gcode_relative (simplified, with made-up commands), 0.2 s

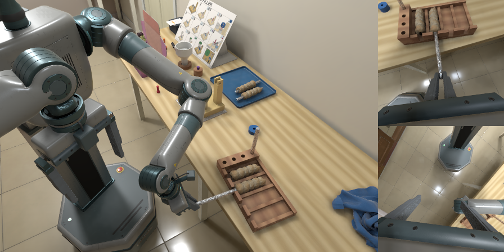R 496 -166 397, 0 0 -100, 0 100 0, 128. L 617 40 34, 26 36 -90, 82 -58 0, 13. Base. Camera 857 -304 872, -41 56 -72, 83 56 -3

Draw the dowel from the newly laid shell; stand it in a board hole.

T2 G91 G1 X-1.7 Y-2.6 Z5.3 A0.0 B0.0 C0.0 S9.5
